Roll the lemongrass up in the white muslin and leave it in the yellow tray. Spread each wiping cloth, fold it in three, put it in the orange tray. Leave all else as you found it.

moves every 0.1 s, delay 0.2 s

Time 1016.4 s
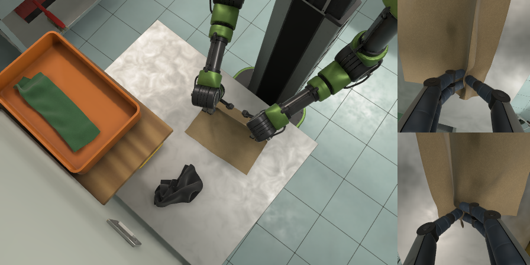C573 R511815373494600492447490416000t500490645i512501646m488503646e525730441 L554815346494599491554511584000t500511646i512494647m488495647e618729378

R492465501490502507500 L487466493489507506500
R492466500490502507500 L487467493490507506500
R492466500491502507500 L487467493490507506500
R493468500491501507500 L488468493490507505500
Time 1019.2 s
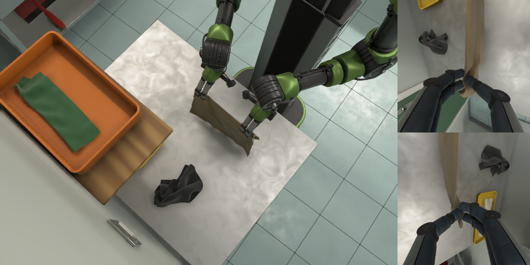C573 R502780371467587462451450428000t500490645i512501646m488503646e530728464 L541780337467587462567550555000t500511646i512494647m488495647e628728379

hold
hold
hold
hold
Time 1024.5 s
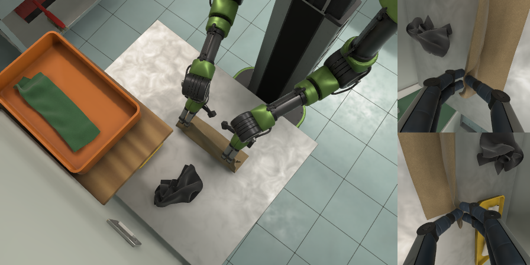C573 R488806355465585460448447433000t500490645i512501646m488503646e526730445 L527805322466585461556552564000t500511646i512494647m488495647e611730373

R509516512495500504500 L510517512495500504500t500474485
R510517512495500504500 L510517512495500504500
R510516511495500504500 L510517512495500504500
R510516512495500504500 L510516511495500504500
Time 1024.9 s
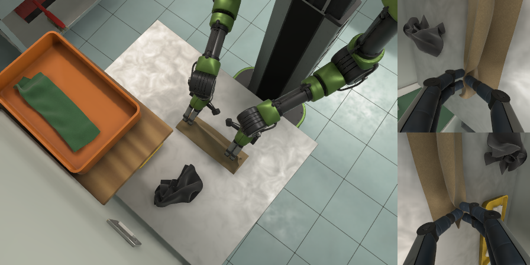C573 R491812359462581456450442436000t500490645i512501646m488503646e528729451 L530811325462582456554558562000t500511646i512494647m488495647e616729376

R509513511495500504500 L510515511496500504500
R509511511496500503500 L510512511496501504500
R509508510497500502500 L509509511497501503500
R508507510498500502500 L509507510498500502500
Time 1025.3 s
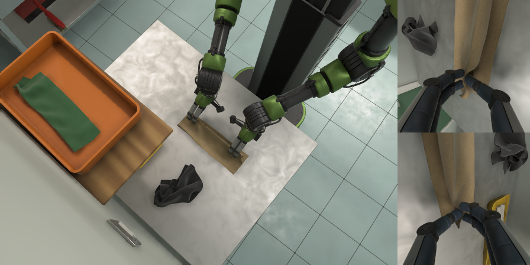C573 R494817362458577452453436439000t500490645i512501646m488502646e529729456 L533817329459577452551563558000t500511645i512494648m488495647e621729377

R507505508 L507505508498500502500
R505503506499500501500 L506503506
hold
hold
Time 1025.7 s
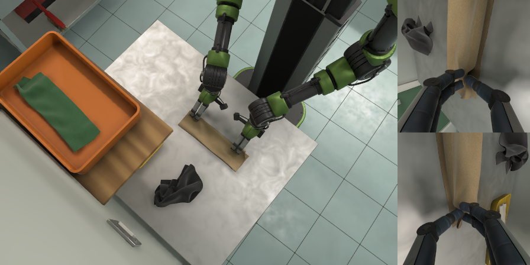C573 R497820365456575450454434440000t500490645i512501646m488502646e529729459 L536819332456575450549566556000t500510645i512494648m488495647e624728378

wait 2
R501499501i500482490m500484491 L501499501m500519490
R502498501t500515492i500491494m500492495 L501498502t500483491i500513493m500510494
R502497502t500499498i500509499m500508499 L502498502t500501497i500496497m500494498
R502497502t500487501i500515500m500519501 L502497502t500513500i500484499m500483500
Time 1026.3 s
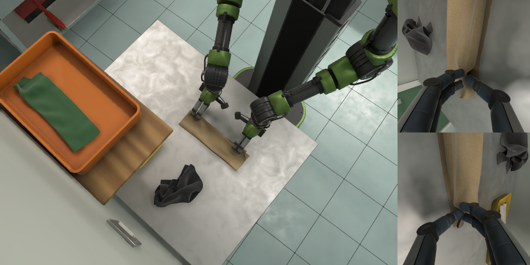C573 R497820366456575450454434441000t500490645i512501646m488503646e529729459 L536819332456574450549567556000t500510645i512494648m488495647e625728378

R502497502t500484502i500521501m500520501 L501497502t500516501i500482500m500481501
R502497501t500487502i500517501m500515501 L501497502t500514502
R502497501t500495501i500510501m500506501 L501497502t500506500i500493500m500493500
R501497501t500499500i500503500 L502497502t500501500i500498500m500498500
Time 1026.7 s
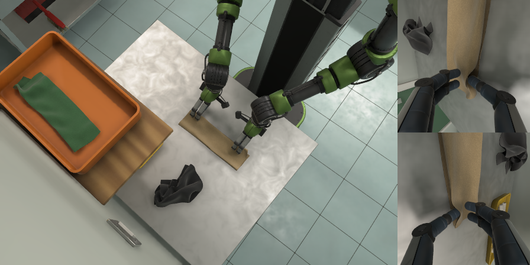C573 R498819366456575450454434441023t500478645i512517646m488520646e529728460 L537819333456574450549567556026t500522645i512480646m488479647e626728378

R501497502
R501497502 L501497501
R502497502 L501497502
R502497502 L502497502
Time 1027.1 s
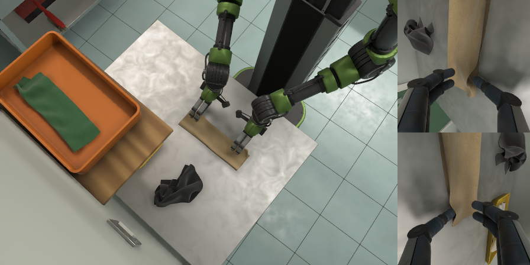C573 R498818366456575450454434441030t500476646i512523646m488523647e529728461 L537818333456574450549567556032t500525645i512476646m488476647e626728378

R504497505 L504496505
R506496508 L506495507500499500500
R506493508500502497500 L506493507503497500500
R505490505501506494500 L505491505506495500500
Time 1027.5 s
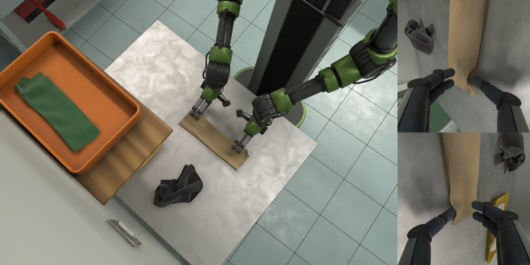C573 R499817367456575450454434441030t500476645i512523646m488523647e529728463 L538817334456574450549567556032t500525645i512476646m488475647e628728379

R502487502501509490500 L502488502510492500500
R500486500502511487500 L501486500513489499500
R498484499502512486500 L499483498514488499500
R496482498502512486500 L499482497514488499500
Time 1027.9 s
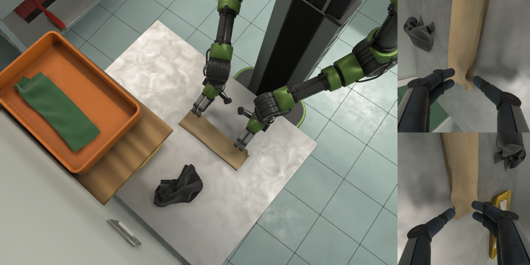C573 R500814369459578454445438444030t500476645i512523646m488523647e530728463 L539814336459578453545562564032t500525645i512476646m488475647e628727380

R496484498502511488500 L500484497512490500500
R497488499502508491500 L500488497508493500500
R499493500 L500493499504496500500
hold
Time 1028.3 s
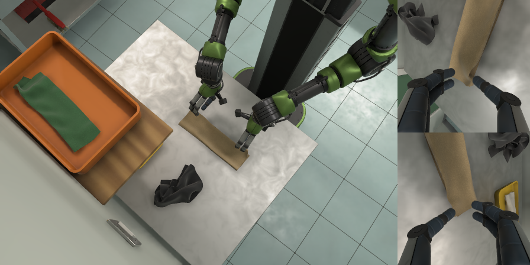C573 R499808369466586461429449451030t500476645i512523646m488523647e531728461 L539808335466586461536550579032t500525645i512476646m488475647e626728381

hold
L500499500
hold
hold
R500499499500504499500t500495500i500506500m500505499 L499500499502497500500t500505500i500496500m500496500
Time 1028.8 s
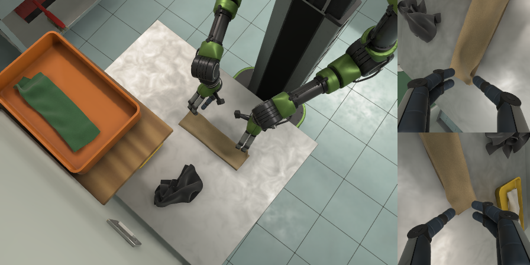C573 R499807369467587463426452452030t500476645i512523646m488523647e531728460 L539807335467587462534548581032t500525645i512476646m488475647e625728381

R499499497500508497500 L498500498504492500500
R498500494500513495500 L496500495506487500500
R497501492501517493500t500498500m500502500 L494500494507483500500t500501500
R496502491501520492500 L493501493508481500500
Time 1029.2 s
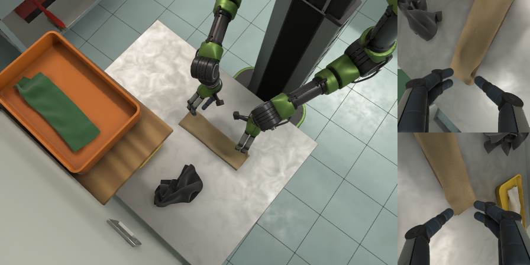C573 R499807367467588465422454458039t500471646i512528647m488527646e531729458 L538807334470588463528545585040t500529645i512472646m488472647e623728380

R496501491501521491500 L493502493508480500500
R496502492501521491500 L493502493508479500500
R496502492501521491500 L493502493509479500500
R496503492501521492500 L494503494509480500500
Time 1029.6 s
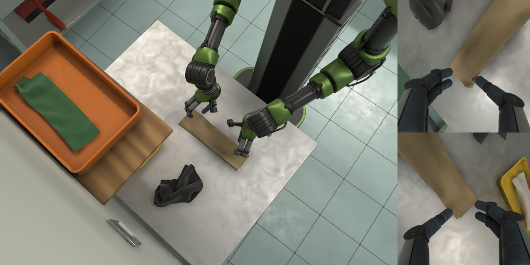C573 R497808364469591474410463479041t500471646i512529647m488528646e529729453 L536808331479591466507537593041t500530645i512472646m488472647e618729378

R497504493501521492500 L494504494509480500500
R497504493502521491500 L495505495508480500500
R497505494501521491500 L495505495508480500500
R497505494501520491500 L496505495508479500500
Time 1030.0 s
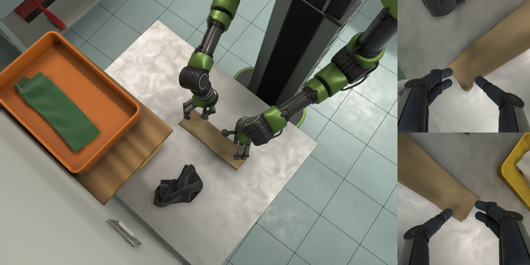C573 R496810362473595483404473502041t500471646i512529647m488528646e528730448 L534809329487595471484526595041t500530645i512472646m488472647e613730375

R498506495501520492500 L496505495509479500500
R498505495501521492500 L497505496509480500500
R498506496501521492500 L497506496509480500500
R498506497501521491500 L497506497508480500500
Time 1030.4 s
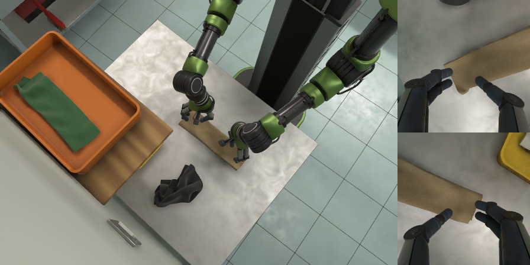C573 R495812360479597491405482526041t500471646i512529647m488528646e526730444 L532812327494598479460517590041t500530645i512472646m488472647e610730372

R498507497501521491500 L498507497508479500500
R499507498501521492500 L499507498508480500500
R499507499501520492500 L499507498508480500500
R499507499501519493500 L499508499508482500500
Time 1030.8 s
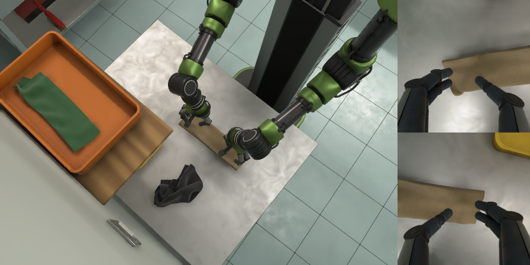C573 R494814359488599497413492549041t500471646i512529647m488528646e524730441 L531814326498599488439508579041t500530645i512472646m488472647e607730370

R499508500501516493500 L500509500507485500500
R500510500501510495500 L501510500505490499500
R500511501501505497500 L501510500
R501512501 L500511500501499499500
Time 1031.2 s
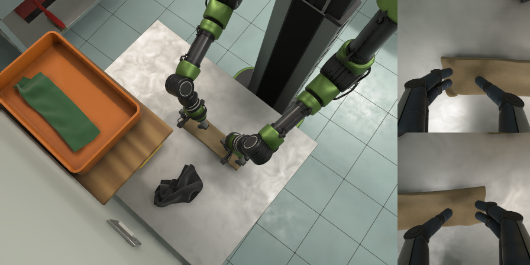C573 R494817358496600500424498565041t500471646i512529647m488528646e523729440 L531817326500600497426502567041t500530645i512472646m488472647e605730369

R501512501501500499500 L500511501501500499500
R501510501 L500509501
R500506500 L501507501
R500503500501500500500
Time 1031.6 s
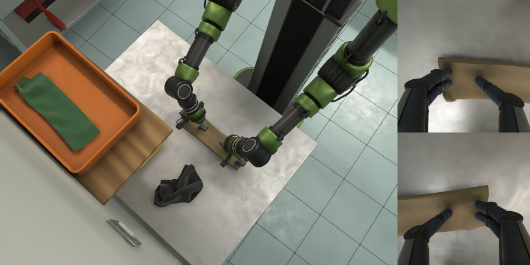C573 R494822359498600501425498566041t500471646i512529647m488528646e522729437 L531821326502600498425502566041t500530645i512472646m488472647e603729367

hold
hold
R501502501500500500500
hold
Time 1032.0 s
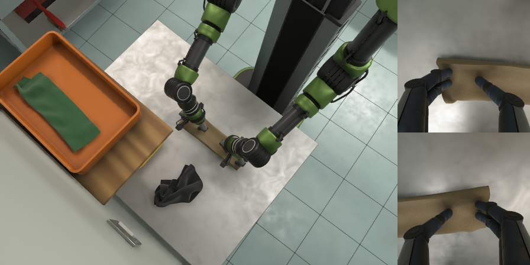C573 R494822358498600502425498566041t500471645i512529646m488528646e521729437 L531822326501600498425502566040t500529645i512472646m488472647e603729367

Rt500499500m500501500
Rt500504500i500495500m500496500 L500501501t500496500i500505500m500505500
R502502500 L499501502
R503502499t500504500m500496500 L498501503t500496500m500505500
R504502498t500504500i500496500m500496500 L498501503t500496500i500505500m500505500
R504501498t500504500i500496500m500496500 L498501503t500496500i500505500m500505500
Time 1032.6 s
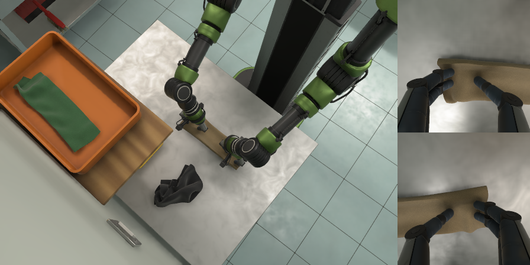C573 R494822358498600501425498566034t500474645i512525646m488525646e521729436 L531822326501600499425502566033t500526645i512476646m488475646e603729367

R504501499t500504500i500496500m500496500 L498501503t500496500m500505500
R504501499t500504500i500496500m500496500 L497501504t500496500i500505500m500505500
R504502498t500504500i500496500m500496500 L497501504t500496500i500505500m500505500
R504502498t500504500i500496500m500496500 L497501504t500496500i500505500m500505500
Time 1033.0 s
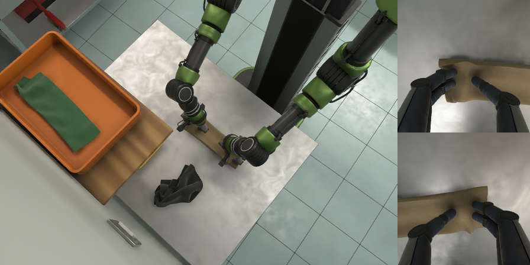C573 R495822357498600501425498566027t500478645i512522646m488521646e521729436 L530822327501600498425502566024t500522645i512481646m488480647e602729367

R505501498t500504500i500495500m500496500 L498501504t500496501i500505500m500505500
R505501499t500504500m500496500 L498501504t500496501i500505500m500505500
R504501498t500504500i500495500m500496500 L498501504t500496500i500505500m500506500
R504502498t500504500i500495500m500495500 L498502504t500495500i500505500m500506500
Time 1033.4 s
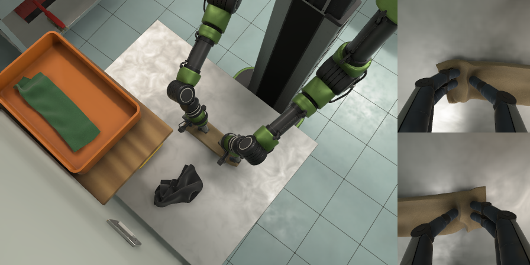C573 R497822356498600502425498566019t500483645i512519647m488518646e521729436 L528822328502600498425502566015t500517645i512487647m488483647e602729367

R504502498t500504500i500495500m500495500 L497502504t500495500i500505500m500507499
R504502499t500504500i500494500m500495500 Lt500495500i500505500m500502499
Rt500504500i500494500m500494500 Lt500495500i500505500
Rt500505500i500494500m500494500 Lt500495500i500505500
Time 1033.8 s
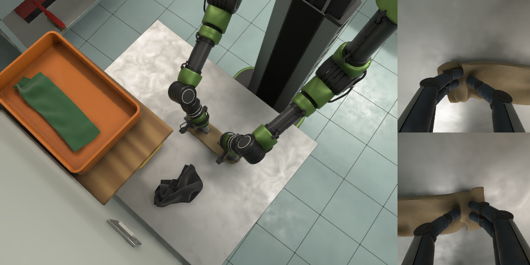C573 R498822355498600502425497566012t500486645i512515647m488515647e521729435 L527822329502600498425502566007t500512646i512492647m488485647e602729366

Rt500505500i500494500m500494500 Lt500499500i500506500
Rt500505500i500494500m500494500 Lt500498499i500503499
Rt500500499i500493499m500493499 Lt500489495i500510495m500510497
Rt500506498i500495498m500495498 Lt500480490i500516491m500517494
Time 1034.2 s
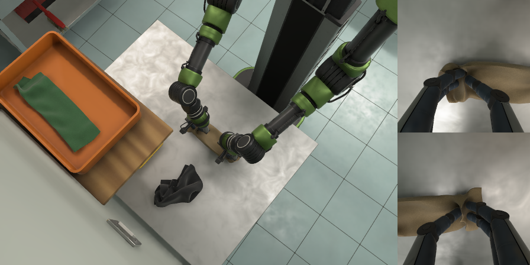C573 R498822355498600501425498566006t500489646i512511648m488511648e521729435 L527822329501600498425502566004t500511646i512494648m488485647e602729366

Rt500516492i500487494m500488494 Lt500475486i500521489m500521491
Rt500525487i500482491m500482491
Rt500525486i500480490m500480490 Li500520489m500517492
hold
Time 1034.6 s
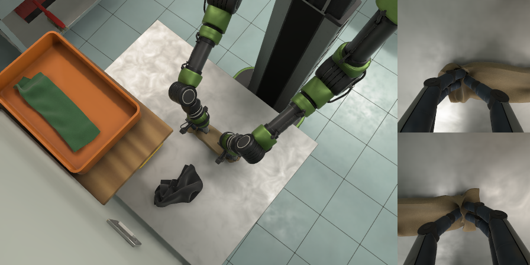C573 R498822355498600502425498566000t500491645i512508646m488508646e521729435 L527822329501600498425502566000t500507644i512495647m488489646e602729366

hold
hold
R502501500 L500500502
R503499500 L500498502
R503496499 L499495503
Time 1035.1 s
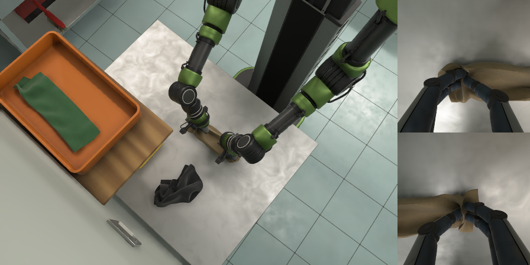C573 R498822355498600502425498566000t500492644i512508646m488508646e521729435 L527822329502600498425502566000t500507644i512495647m488489646e602729366

R503493500 L499492503
R502487499499500500500 L499487502500500501500
R502481500498500501500 L499481502
R501475500 L500476501499500502500
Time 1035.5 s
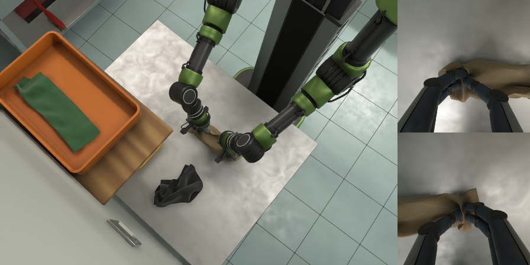C573 R499820354498600501425498566000t500492644i512508646m488507646e522729436 L527820330501600498425502566000t500506644i512495647m488492645e603729367

R501472500498500501500 L499472501
R500471499498500501500 L500471500499500502500
R500471499498500500500 L499470499499500502500
R499470499498500500500 L499471499499500502500
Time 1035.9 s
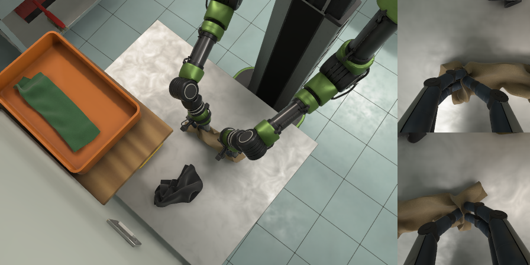C573 R499811354497600499425499566000t500492644i512508646m488507646e524730440 L526811330499600497425501566000t500506644i512495647m488492645e606730370

R499471499498500500500 L499471499499500502500
R500476500 L499476500
R500483500 L500482500
R500490500
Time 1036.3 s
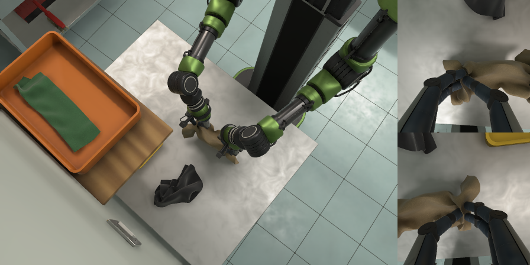C573 R498801353497600496425500566000t500492644i512508646m488507646e525730443 L526801329497600496425500566000t500506644i512495647m488492645e608730372

hold
hold
L500499501
hold
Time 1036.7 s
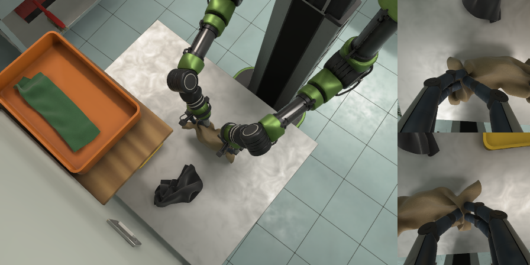C573 R498799353497600497425500566000t500492644i512508646m488507646e525730443 L525799329497600496425500566000t500506644i512495647m488492645e608730372

L501499501
hold
hold
hold
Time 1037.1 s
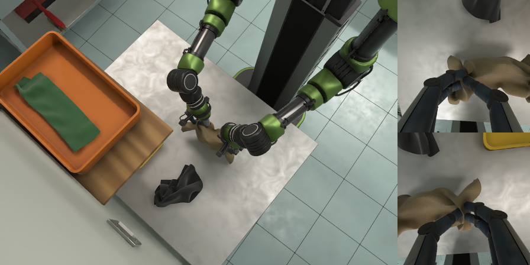C573 R498799353497600497425500566000t500492644i512508646m488507646e525730443 L525798329497600496425500566000t500506644i512495647m488492645e609730372

hold
hold
hold
hold
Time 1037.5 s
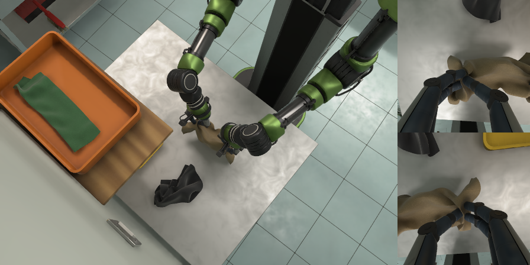C573 R498799353497600497425500566000t500492644i512508646m488507646e525730443 L526798329497600496425500566000t500506644i512495647m488492645e609730372

hold
hold
R501490501499500501500 L500491501
R500480501 L500480500
R500466500 L499466500499500501500
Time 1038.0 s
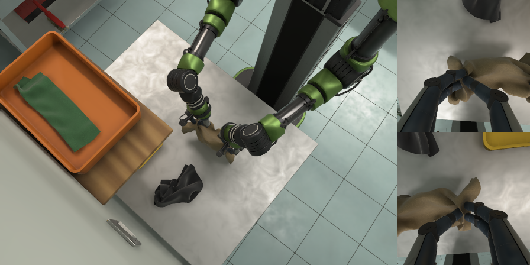C573 R498799353497600497425500566000t500492644i512508646m488507646e525730443 L526798329497600496425500566000t500506644i512495647m488492645e609730372

R499456500 L500456500
R499450499 L499450499
R499448499499500501500 L499448499499500501500
R499449499 L498448498
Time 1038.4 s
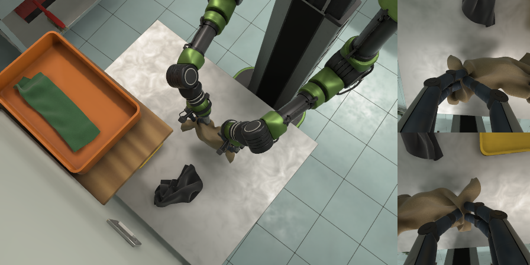C573 R498787353496600495425500566000t500492644i512508646m488507646e526730444 L525787329496600496425500566000t500506644i512495647m488492645e610730372

R499449499499500501500 L499449499499500501500
R499451499498500502500 L499450499498500501500
R499451498498500502500 L499452499497500502500
R499452499497500502500 L499452499497500502500
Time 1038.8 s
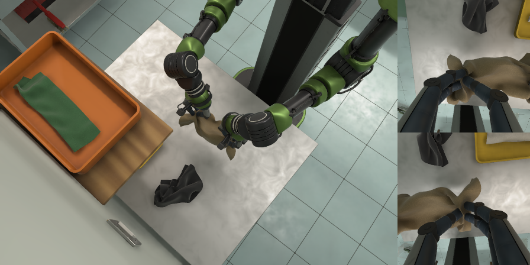C573 R497769352495600494425500566000t500492644i512508646m488507646e525730443 L524769328494600494425500566000t500506644i512495647m488492645e608730371

R499454499497500502500 L499454499497500502500
R499462499498500502500 L499462499498500502500
R499472499499500502500 L499473499
L499484500499500501500
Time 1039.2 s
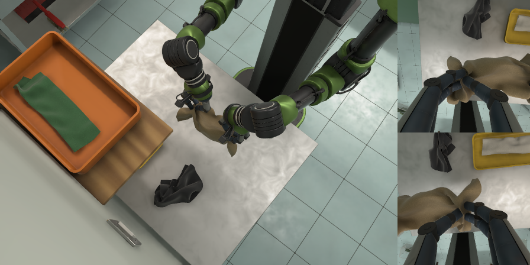C573 R497753352492599490425500566000t500492644i512508646m488507646e523729440 L524753328492599491425500566000t500506644i512495647m488492645e605730369

R500493500 L500492500
hold
hold
L501500501
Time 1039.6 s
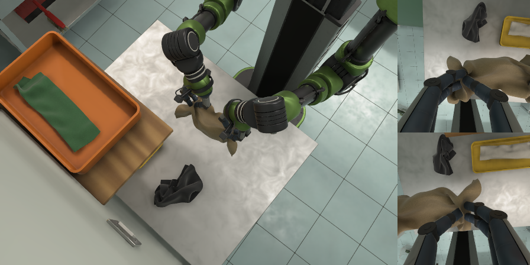C573 R496747351491599490425500566000t500492644i512508646m488507646e523729438 L523747327491599490425500566000t500506644i512495647m488492645e604729368

hold
hold
B500496500
B500486500
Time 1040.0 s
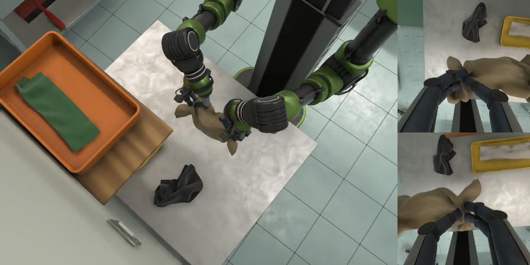C573 R496747351491599490425500566000t500492644i512508646m488507646e523729438 L523747327491599490425500566000t500506644i512495647m488492645e604729368

B500473500
B500461500
B500452500
B500446500
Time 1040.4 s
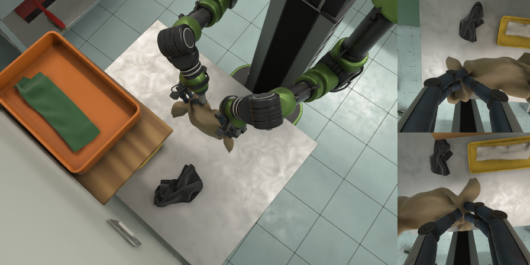C573 R489747357490599491425499566000t500492644i512508646m488507646e515729445 L517747333490599490425499566000t500506644i512495647m488492645e596729375

R499500503499500500500 B500443499
B500444499
B500449500
B500457500
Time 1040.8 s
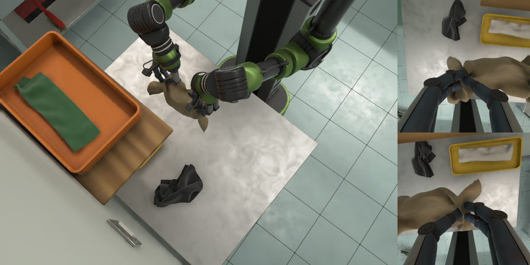C573 R469747375491599489425500566000t500492644i512508646m488507646e497729462 L496747351491599489425500566000t500506644i512495647m488492645e578729392

R504499498 B500467500
B500479500
hold
hold
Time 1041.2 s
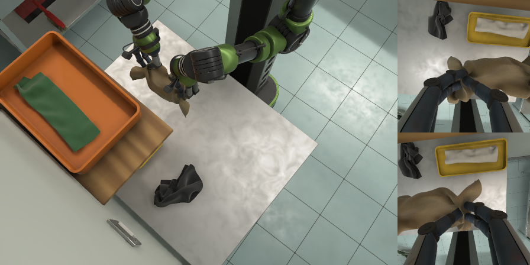C573 R458747385491599489425500566000t500492644i512508646m488507646e485729472 L485747361491599489425500566000t500506644i512495647m488492645e566729402

B500500500
hold
hold
hold
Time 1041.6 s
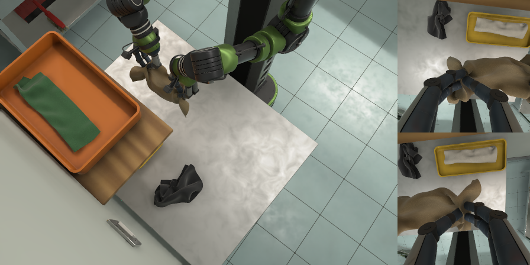C573 R459747384490599490425500566000t500492644i512508646m488507646e485729472 L486747360490599490425500566000t500506644i512495647m488492645e566729402

hold
hold
hold
hold
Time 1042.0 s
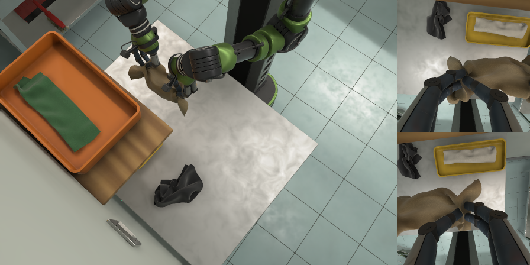C573 R458747385491599489425500566000t500492644i512508646m488507646e485729472 L485747361491599489425500566000t500506644i512495647m488492645e566729402

hold
hold
hold
hold
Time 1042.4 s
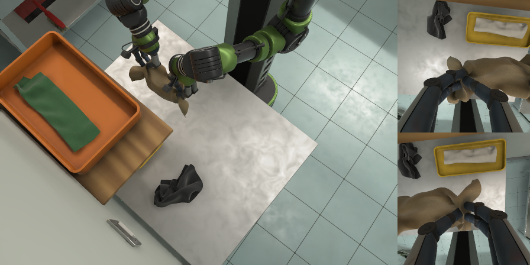C573 R458747385491599490425500566000t500492644i512508646m488507646e485729472 L485747361491599490425500566000t500506644i512495647m488492645e566729402

hold
hold
R498492503499500501500 L498492503499500501500
R494484506497500502500 L495484506497500503500
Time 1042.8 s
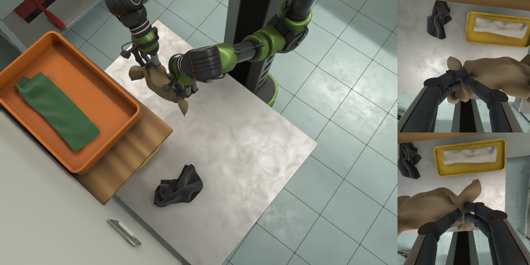C573 R458747385491599490425500566000t500492644i512508646m488507646e485729472 L485747361491599490425500566000t500506644i512495647m488492645e566729402

R489473509495500504500 L489473509495500504500
R484466512493500506500 L484466511493500506500
R480462513492500507500 L479462512492500507500
R476462512492500508500 L476461512491500508500
